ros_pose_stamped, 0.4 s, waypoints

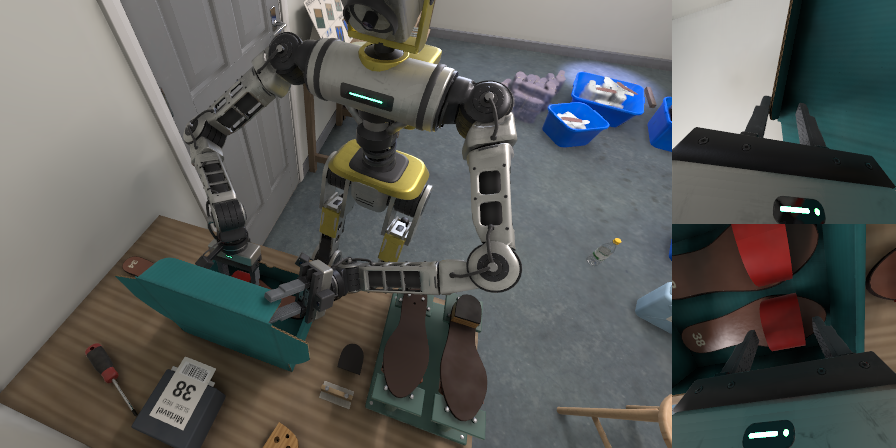R 445 -163 56, 21 4 -98, 17 -99 0, 76. L 521 27 249, 81 -36 46, 52 9 -85, 36. Base. Camera 672 232 780, -55 -29 -79, -48 88 1
right_pose: {position: {x: 0.4449, y: -0.1630, z: 0.0562}, orientation: {x: -0.991, y: -0.086, z: -0.107, w: 0.009}}
right_gripper: {position: 0.0757}
left_pose: {position: {x: 0.5212, y: 0.0267, z: 0.2495}, orientation: {x: -0.216, y: 0.475, z: -0.637, w: 0.567}}
left_gripper: {position: 0.0364}
base: {forward: 0.0000, left: 0.0000, turn_left: 0.000}

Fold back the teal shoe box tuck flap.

right_pose: {position: {x: 0.4410, y: -0.1717, z: 0.1158}, orientation: {x: -0.988, y: -0.095, z: -0.124, w: 0.016}}
left_pose: {position: {x: 0.4873, y: 0.0484, z: 0.2535}, orientation: {x: -0.371, y: 0.508, z: -0.627, w: 0.460}}
left_gripper: {position: 0.0361}
